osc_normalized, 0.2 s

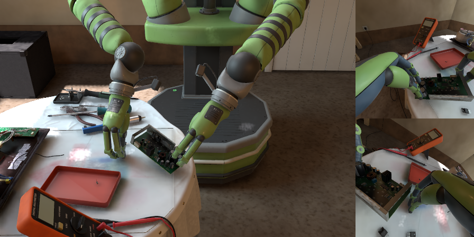R 822 -240 18, 1 -1 -100, 95 -32 1, 0, tips 14 32 146, 23 42 143, 6 43 143. L 868 -78 58, -11 -48 -87, -98 21 1, 24, tips 15 -20 147, 24 -56 146, 6 -61 143. Camera 1600 -34 604, -85 -6 -52, -6 100 -2

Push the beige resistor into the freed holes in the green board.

[-0.001, -0.006, 0.024, 0.000, 0.000, 0.000, 1.00, 0.000, 0.000, 0.000, 0.000, 0.000, 0.000, 0.000, 0.000, 0.000, 0.000, 0.000, 0.000, 0.000, 0.000, 0.000, 0.86, 0.000, 0.000, 0.000, 0.000, 0.000, 0.000, 0.000, 0.000, 0.000]
